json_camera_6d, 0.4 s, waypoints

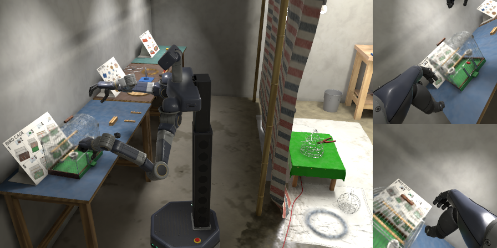R -540 -159 1987, -57 73 38, -82 -51 -26, 60, tips 15 9 124, 21 84 126, 4 84 126, -13 84 121, -27 87 109. L -513 152 1729, -32 69 65, 72 62 -31, 57, tips 14 -11 124, 24 -83 125, 7 -82 125, -10 -41 66, -21 -39 60. Base. Camera 1185, -1 -89 -46
{"right": {"position": [-0.540, -0.159, 1.987], "rotation": [-0.002, 0.459, -0.889, -0.821, -0.509, -0.261], "gripper": 0.060, "thumb": [0.015, 0.009, 0.124], "index": [0.021, 0.084, 0.126], "middle": [0.004, 0.084, 0.126], "ring": [-0.013, 0.084, 0.121], "little": [-0.027, 0.087, 0.109]}, "left": {"position": [-0.513, 0.152, 1.729], "rotation": [0.614, -0.366, 0.699, 0.720, 0.622, -0.306], "gripper": 0.057, "thumb": [0.014, -0.011, 0.124], "index": [0.024, -0.083, 0.125], "middle": [0.007, -0.082, 0.125], "ring": [-0.010, -0.041, 0.066], "little": [-0.021, -0.039, 0.060]}, "base": [0.000, 0.000, 0.000]}

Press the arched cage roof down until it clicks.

{"done": true}
